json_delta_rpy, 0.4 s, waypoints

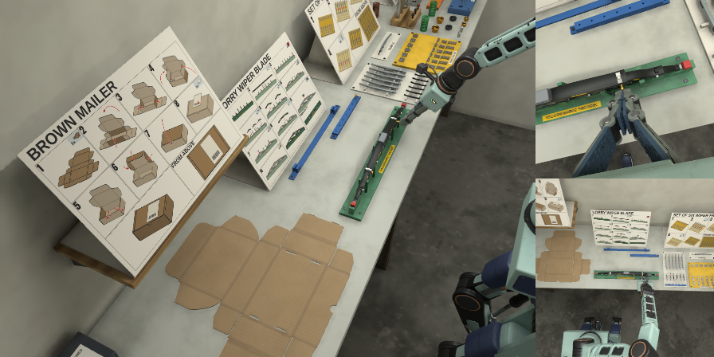R 459 -333 921, 49 -1 -87, -2 -100 0, 0. Base. Camera 257 858 1926, 35 -58 -73, -89 -45 -7

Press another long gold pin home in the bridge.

{"arm": {"position": {"x": 11.1, "y": 0.3, "z": 0.0}, "rotation": {"roll": 0.0, "pitch": -0.4, "yaw": -0.1}}}
